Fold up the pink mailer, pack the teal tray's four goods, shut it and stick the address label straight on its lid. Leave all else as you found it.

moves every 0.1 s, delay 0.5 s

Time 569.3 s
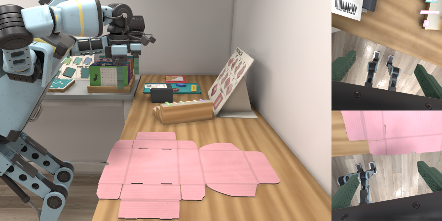C518 R463568518501600500513500401110e396521480 L466582638501600500513500401110e434558702

hold
R500498500 L500498500
R500494500e499493501 L500494500e500499498
R499487500e498486501 L500487500e500495496
R499482500e497480501 L500482500e498486497
R500478500500500499500e497476502 L500478500500500499500e497479498
R500473500e497474503 L499473500e497476498
R500474500e497475503 L499473500e497476497
R500477500e498476502 L500477500e497478497
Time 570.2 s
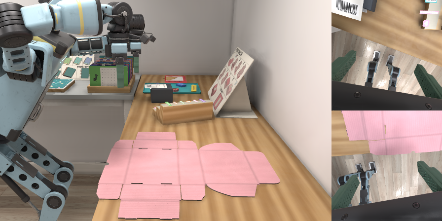C518 R463565518501600500513500401110e396518480 L466579638501600499513499401110e434557701

R500477500e497475502 L500477500e497478497
R500478500e497475502 L500478500e496478498
R499479500e497476502 L500479500500500499500e496478498
R499480500500500499500e497476501 L500480500e495479498
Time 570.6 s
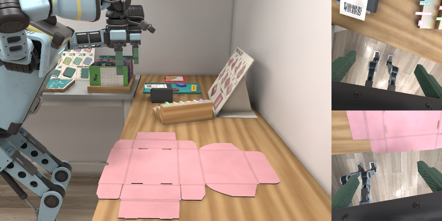C518 R463554518502600500513500401110e394507481 L466567638502600499513499401110e433547700

R499477500e496474502 L500477500e495477497
R500478499e497474503 L500477500e494478496
R500479500e497474503 L499479500e494479496
R500479500e497474503 L499480500e493479496
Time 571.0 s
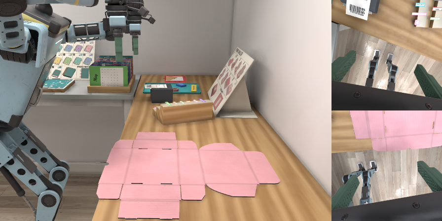C518 R463544518502600500513500401110e394496482 L466558638502600499513499401110e432537699

R499479500e496474503 L500480500500500499500e492478496
R499480500e496474503 L500479500e491478495
R500480500e496473505 L499479500e490479493
R500481500e496473506 L500481500e488479492
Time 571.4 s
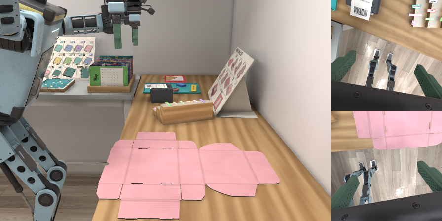C518 R463535518502600501513500401110e392485483 L466548638502600499513499401110e429528698

R500484500e497475507 L500485500e487481491
R501488500e498477508 L501489500500500501500e486483489
R503495500500500501500e501484508 L501496500500500502500e488489489
R503500500 L502502500e493497493
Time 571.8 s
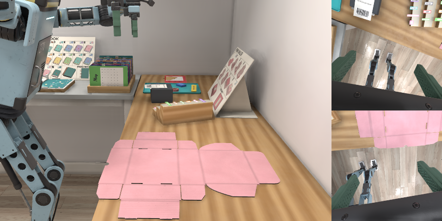C518 R462526518503600500513500401110e391474485 L466538638503600499513499401110e425518696

R502504500500500501500 L502505500500500501500
L501502500
hold
hold
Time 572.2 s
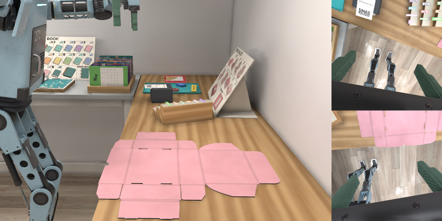C518 R463520518502600501513500401110e390464489 L466533638502600500513499401110e419511691

R499498500500500500500
L500498500 B501499500
B502496499
B504492497
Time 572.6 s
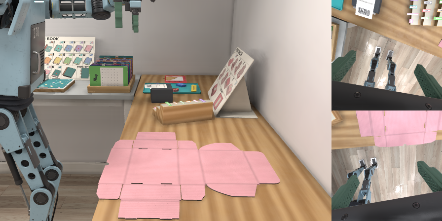C518 R464522518501600500513500401110e391464489 L466535638500600500513500401110e419512691

B506488495
B509484494
B511481494
B512477493
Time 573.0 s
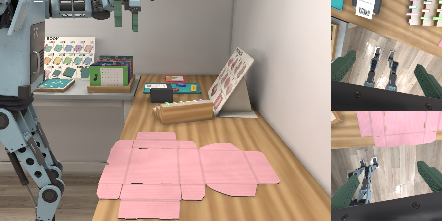C518 R464521517500600500513500401110e392464489 L467535638501600499513499401110e419512690

B513474491
B515472490
B516470489
B517467488
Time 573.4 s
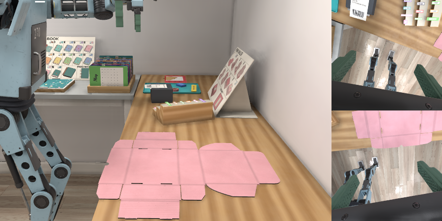C518 R466521509501600500511500401110e394464482 L471535629501600500511499401110e425512683

B518465488
B519463488
B520462487
B520462486
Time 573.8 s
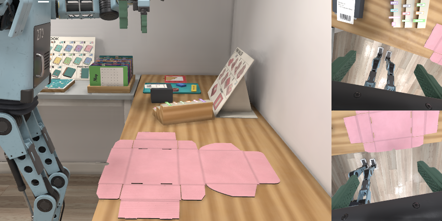C518 R471521494501600500508500400110e398464469 L480534614501600500509499400110e435511669

B521462486
B521462487
B520462487
B519462487
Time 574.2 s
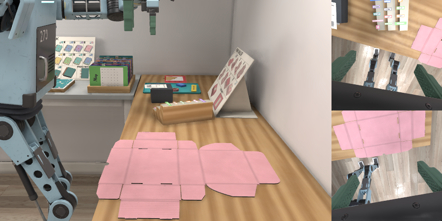C518 R477521475501600500504500400110e403464453 L490535594501600500505500400110e447512651

B519463487
B518465488
B518467488
B517469489
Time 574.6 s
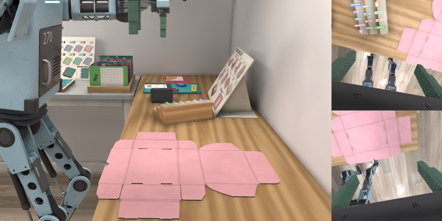C518 R482521454501600500500500400110e407464435 L501535573501600500501500400110e460511631

B515472490
B513475492
B512478492
B510481493
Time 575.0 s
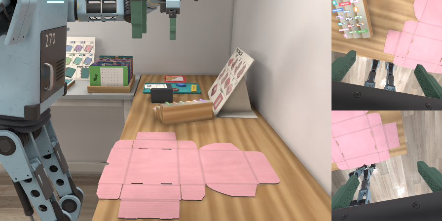C518 R486521434501600500496501400110e410464418 L509535552501600500497500400110e470511612

B508484494
B506488496
B504492498
B502496499
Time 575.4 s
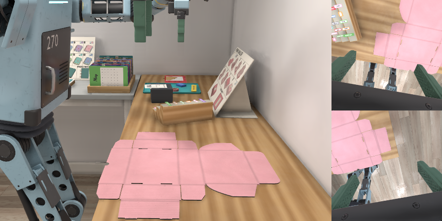C518 R489521420501600501494501400110e413464406 L514535537501600500494500400110e478511598

hold
hold
hold
hold
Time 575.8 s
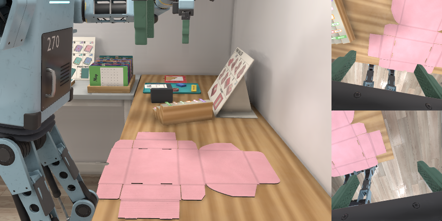C518 R490521413501600501492501400110e413464400 L517535530501600500493500400110e481511591

hold
R500501499
R497502495500501500500
R492506487499503501500
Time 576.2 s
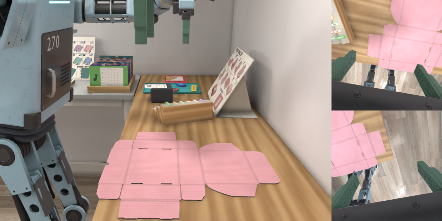C518 R490521413501600500492500400110e413464400 L517534530501600499493500400110e481511591

R487512479498505501500
R482518472498506502500
R477523467498507503500
R473530466498508503500e480526479
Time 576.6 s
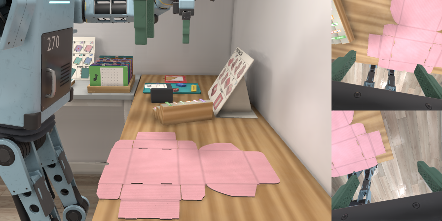C518 R489521412501600500492500400110e413464399 L517535530501600499493500400110e481511591

R470537467498509504500
R467544471499508505500
R467548478499507504500
R469552486500505505500e479545482
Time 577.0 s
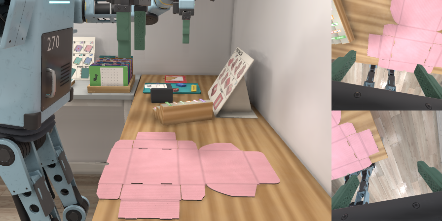C518 R482529401498600498483497401110e406469394 L517535530501600499493499400110e481511591

R472554494500503505500e483549486
R476555503501502504500e487547488
R481553512501501503500e492546492
R486548519501499503500e495545496
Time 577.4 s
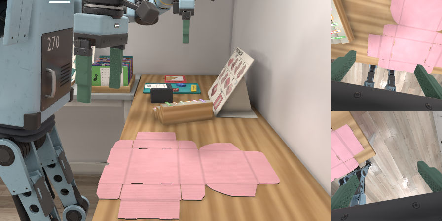C518 R468547388491600497471494404110e396484385 L517534530501600499493499400110e481512591

R490544524501497502500e499544499
R495538526502496501500e500539502
R498530526502497500500e502533503
R501523524501497499500e505528504
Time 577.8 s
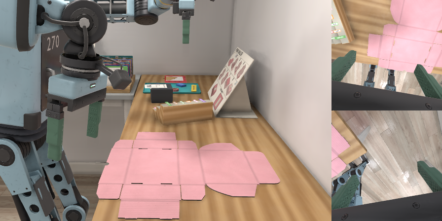C518 R457571389486599499468494405110e390505380 L517534530501600499493499400110e481511591

R500519520501497499500
R501513515
R501506508500499500500
R500502503500499500500
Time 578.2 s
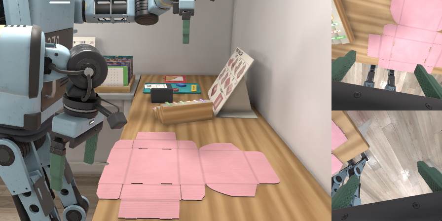C518 R455587400484599500473496404110e390522380 L517534530501600499493500400110e481511591

hold
hold
R501500501500500500470 L498503500500500500470
R503503511501498499500 L486520500e499503516
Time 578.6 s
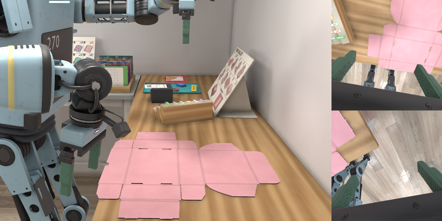C518 R455593406484599500476497403110e391530381 L517534530501600499493500400110e481511591

R504506521501497497500 L473538500499499500500e498502529
R505508527501496497500 L466547501e497499531
R505508527501496497500 L464547501499499501500e496506525
R505508526501496497500 L465547500499499501500e496518518
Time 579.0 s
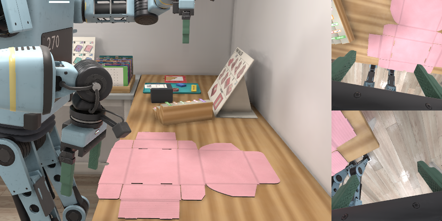C518 R455593407485599500476497403106e391530382 L517535530501600499493500400110e481512591

R505508526501495497500 L465548499499499501500
R506508527501495497500 L466548499499499501500
R505508527501496497500 L466547500
R505508527501496497500 L465547500499499500500
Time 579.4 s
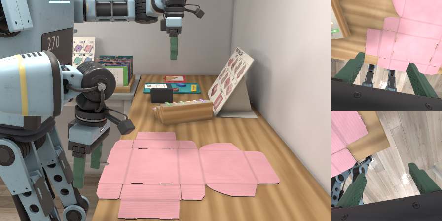C518 R458596417489599501481499402080e394538384 L504553530501600499494499400080e480513603

R505508527502496497500 L465547500499498500500
R505508526502496497500 L466546499
R505508526501496497500 L466546499
R505508527501496497500 L466547499499499500500
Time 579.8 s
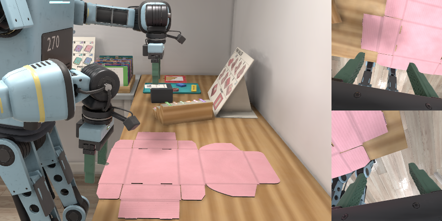C518 R460600428493600502488501401080e398547388 L489574530500600497495498400080e478525608

R505507525501496497500 L468544500
R503504516501497498500 L480526500
R501502505 L494508500
hold
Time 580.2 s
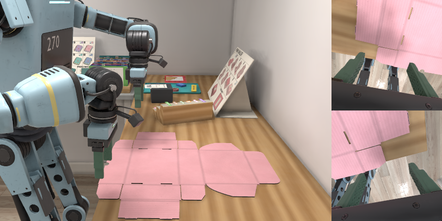C518 R462603440497600504494503400080e402555393 L474594530500600497497497400080e475538609

L500500500500500501500
hold
hold
R500514499 L500513499
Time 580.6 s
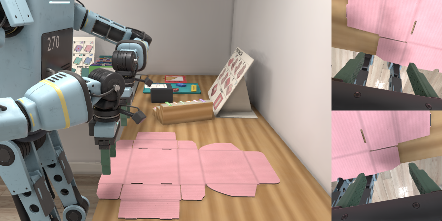C518 R464605447500600505499505400080e404559396 L465606530501600496498496400080e471546609

R500529499 L500526498
R500535499 L500532497
R501532499 L501530497
R500527500 L500526498
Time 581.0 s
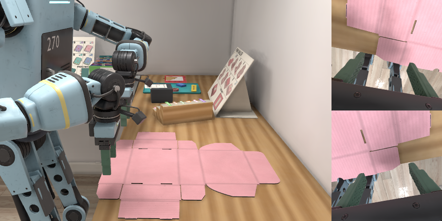C518 R464605447500600505499505400080e404559396 L465606530500600496498496400080e471546609

R499521501 L500521498
R500516501 L500516498
R500512502 L500512498
R500507501 L500506499
